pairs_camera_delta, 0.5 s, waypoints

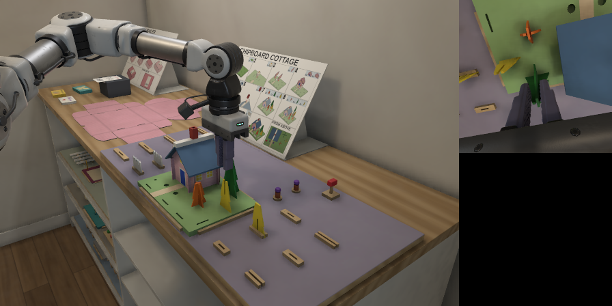R -10 21 835, 1 91 41, -58 -33 74, 14. Base. Camera 481, -1 -91 -42

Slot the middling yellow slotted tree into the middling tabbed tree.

position x=+13 y=-17 z=-35 rotation rx=+0.2 ry=+18.2 rz=+8.2 grip=+8 | base forward=+0 left=+0 turn_left=+0.0
